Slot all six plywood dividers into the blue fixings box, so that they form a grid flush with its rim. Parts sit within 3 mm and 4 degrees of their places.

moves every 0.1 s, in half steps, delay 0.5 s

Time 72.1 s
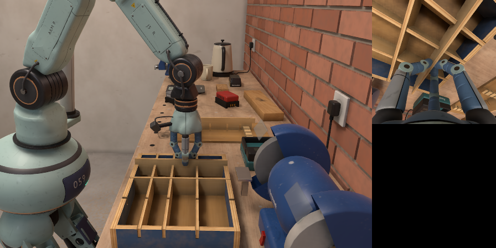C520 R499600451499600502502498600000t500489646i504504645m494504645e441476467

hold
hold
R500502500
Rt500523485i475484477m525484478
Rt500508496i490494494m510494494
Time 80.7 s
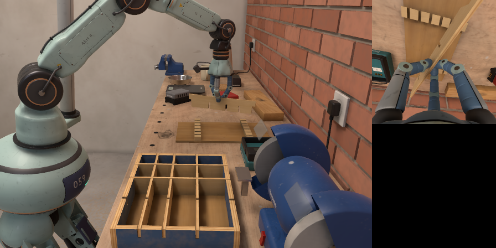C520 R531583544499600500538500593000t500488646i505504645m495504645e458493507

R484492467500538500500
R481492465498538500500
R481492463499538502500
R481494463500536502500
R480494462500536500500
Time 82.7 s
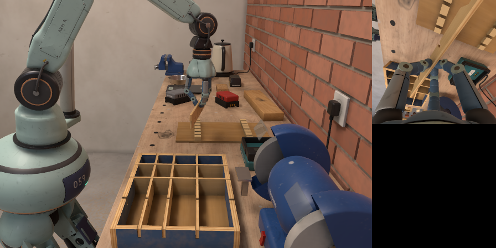C520 R511577506498600498597502474000t500488646i505504645m495504645e438474487

R482500461498538500500
R483498463498538499500
R483500463498536500500
R484500461498536500500
R484500461498538500500
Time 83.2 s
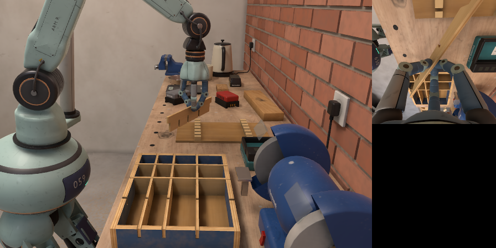C520 R505576495498600499581501442000t500488646i505504645m495504645e433470483

R485500463498538500500
R487500462498536500500
R489500462498538499500
R489498462498538499500
R489498462498536500500
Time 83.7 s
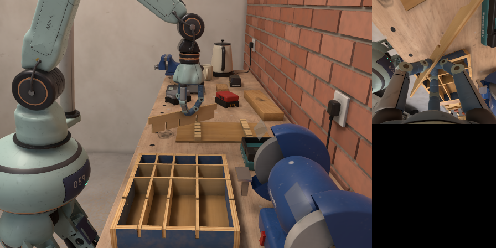C520 R500576484497600498556500417000t500488646i505504645m495504645e429469480

R488500460498536500500
R488502451498536499500
R489500437498532499500
R490498416498518500500
R490500400
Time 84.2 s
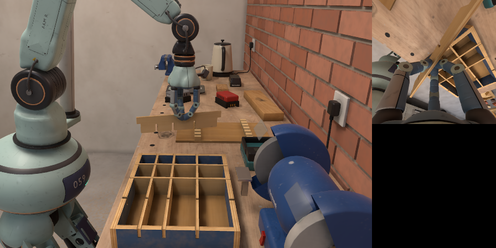C520 R497576474497600498522499403000t500488646i505504645m495504645e425467477

R494502390
R498502398
R500500438
R500500482
R500500500
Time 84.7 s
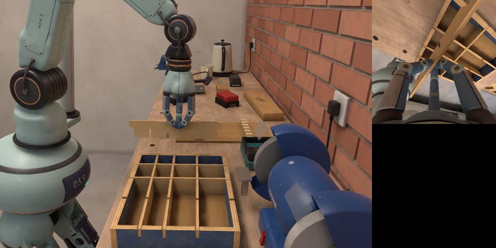C520 R494576456496600498497498400000t500488646i505504645m495504645e424467474

hold
R502502493
R506504455
R508508416
R509514401
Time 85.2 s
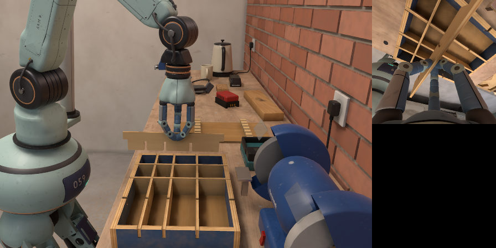C520 R493577438496600498497497400000t500488646i505504645m495504645e427469468

R509520409
R509524426
R508528440
R508532457
R508532473
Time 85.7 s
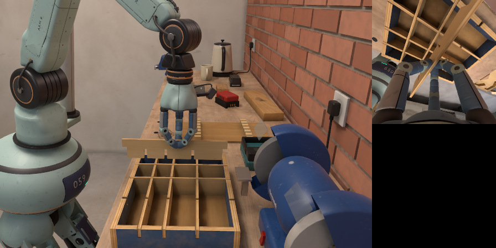C520 R495578426496600498497498400000t500488646i505504645m495504645e430471464

R505526486
R505520495
R504510499
hold
R500500500
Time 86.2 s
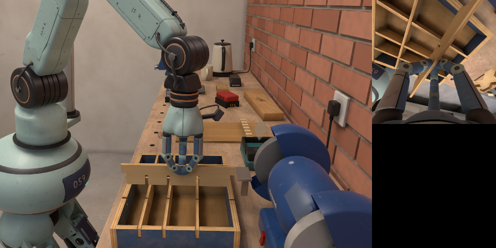C520 R497586409496600498497498400000t500488646i505504645m495504645e438477454

hold
hold
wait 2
R494504499500502498500
R489506498501502496500
R491506498
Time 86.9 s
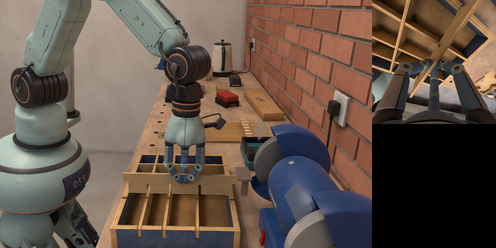C520 R498589408496600497497497400000t500488646i505504645m495504645e441480452

R498506499
R500510500
R500512500
R500514500
R500516500
R500520500
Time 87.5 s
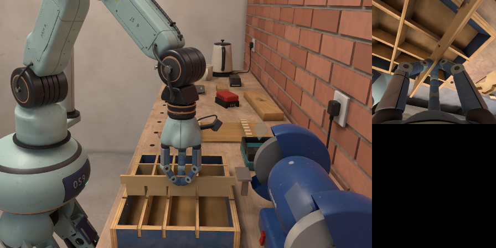C520 R496591408498600498496498400000t500488646i505504645m495504645e440479452

R500522500
R500518502
R500512502
R500508500
R499506496
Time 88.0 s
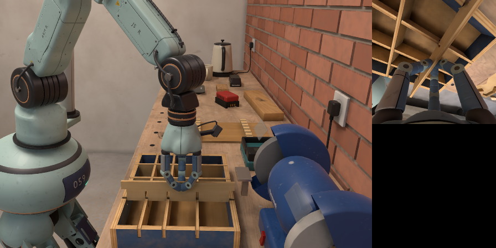C520 R496595407498600498496498400000t500488646i505504645m495504645e441480451

R500506498
R502504500
R500504502
R499504502
R498504500
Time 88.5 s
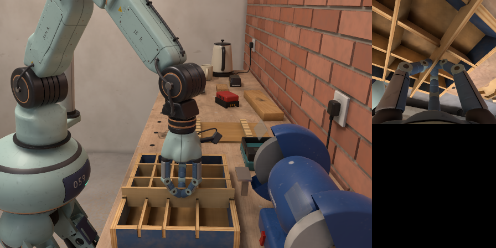C520 R496598408498600498496498400000t500488646i505504645m495504645e443482450

R500504498
R500506500
R501504504
R500504502
R500508498
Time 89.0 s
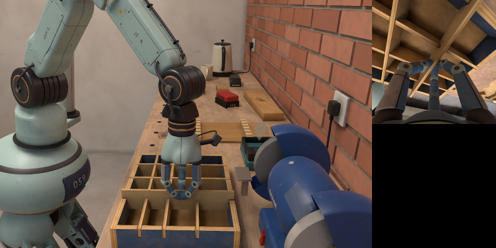C520 R496600408498600498496498400000t500488646i505504645m495504645e443482450

R502512500
R500514502
R500516500
R500516500
hold
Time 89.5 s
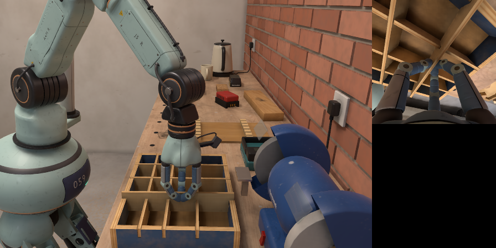C520 R496601408498600498496498400000t500488645i505504645m495504645e444483449

R500502500
hold
hold
R500500500t500515492i481489486m519488486
R500498500t500499500i499500500m501500500
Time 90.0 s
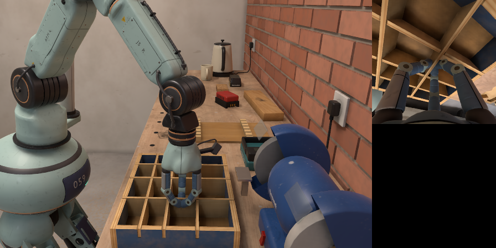C520 R496605407498600498496498400000t500489645i505504645m495504645e445485448

R500498498t500498500i502501500m498501500
R499500496t500496500i503502500m497502500
R501500496t500493499i508504499m492504499
Rt500492500i508504500m491504500
Rt500495501i507503501m489505501
Rt500501501i505502501m489504502
R498498500i505501501m489504502
R498484500i505501501
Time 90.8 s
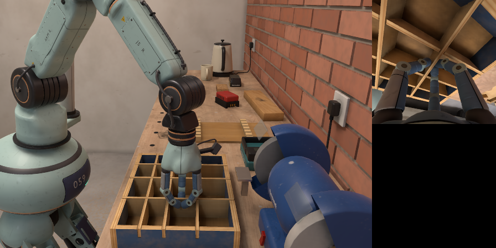C520 R496605407498600498496498400007t500484646i508506646m493506646e445485448

R498464500t500494500i509504501m484506502
R498444500496500499500t500482500i516510500m478511500
R497432503489500497500t500482500i515509500m486508500
R496432507478500495500m494505500
R492440508469500493500
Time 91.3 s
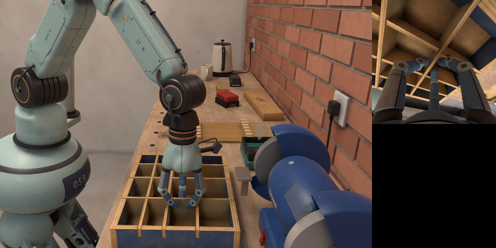C520 R497604407498600497497497400021t500481647i516509646m485510645e445485448

R490446511465500490500
R489452513463500490500
R487458513463500492500
R483464514465500492500
R481468517465500490500
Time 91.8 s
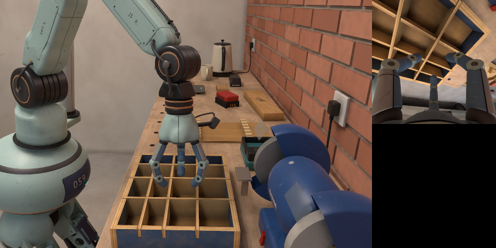C520 R496588407502599485496485401060t500463647i532518647m466519646e437477455

R480470519463500490500
R476474520463500490500
R474478521465500492500
R474482521469500493500
R474484519474500494500
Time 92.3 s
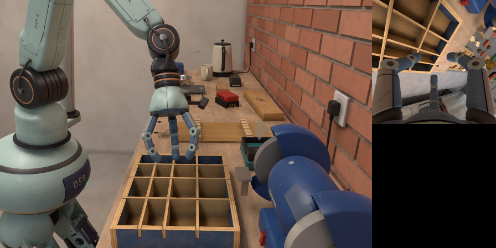C520 R492575410510588453494453412060t500462647i533519647m467519647e425468468

R477488516485500496500
R482494512493502498500
hold
R498500500
hold
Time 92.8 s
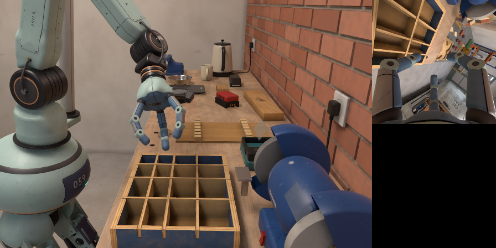C520 R485568415517567428489428431060t500462647i533519647m467519647e416464474

hold
hold
hold
hold
hold
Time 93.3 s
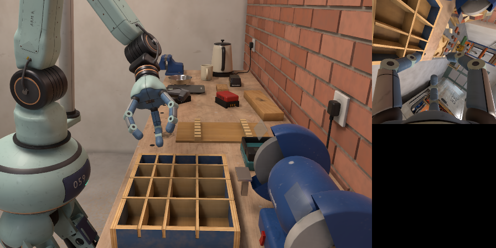C520 R482567417517563424487425435060t500462647i533519647m467519647e413464476

hold
hold
hold
hold
hold
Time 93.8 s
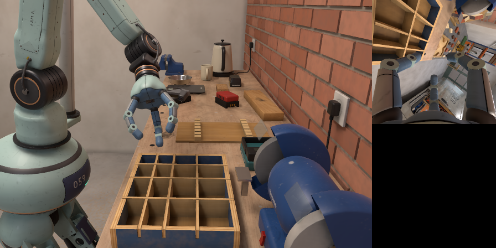C520 R482567417517563424487425435060t500462647i533519647m467519647e413464476

hold
hold
hold
hold
hold
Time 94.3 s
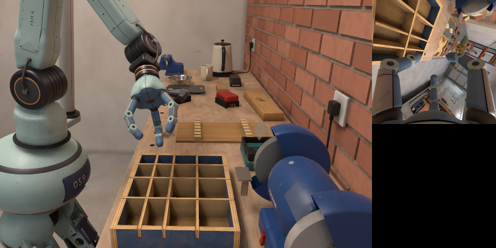C520 R482567417517563424487425435060t500462647i533519647m467519647e413464476

done
